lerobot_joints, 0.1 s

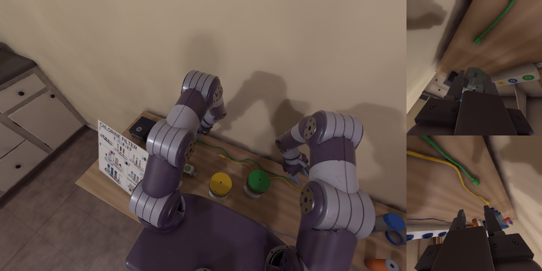R joints -11 51 12 94 -50 49 -5, 451 -247 112, -9 -60 -79, 87 -44 24, 44. L joints 0 43 21 88 -47 44 -20, 465 300 128, -9 51 -85, -87 -45 -18, 44. Torso joints 808. Base. Camera 10 31 834, 53 25 -81, 42 -91 0
{"right_j1.pos": -10.6, "right_j2.pos": 51.5, "right_j3.pos": 12.5, "right_j4.pos": 94.1, "right_j5.pos": -50.2, "right_j6.pos": 48.6, "right_j7.pos": -5.2, "right_grip.pos": 47, "left_j1.pos": -0.4, "left_j2.pos": 43.2, "left_j3.pos": 21.3, "left_j4.pos": 88.1, "left_j5.pos": -47.0, "left_j6.pos": 44.3, "left_j7.pos": -20.0, "left_grip.pos": 47, "t1.pos": 807.8, "forward.pos": 0.0, "left.pos": 0.0, "turn_left.pos": 0.0}

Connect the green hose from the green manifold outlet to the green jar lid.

{"right_j1.pos": -10.6, "right_j2.pos": 53.6, "right_j3.pos": 12.9, "right_j4.pos": 92.8, "right_j5.pos": -55.4, "right_j6.pos": 48.4, "right_j7.pos": -8.8, "right_grip.pos": 47, "left_j1.pos": -2.2, "left_j2.pos": 46.0, "left_j3.pos": 22.0, "left_j4.pos": 86.2, "left_j5.pos": -53.2, "left_j6.pos": 44.8, "left_j7.pos": -21.3, "left_grip.pos": 47, "t1.pos": 807.8, "forward.pos": 0.1, "left.pos": 0.1, "turn_left.pos": 0.0}
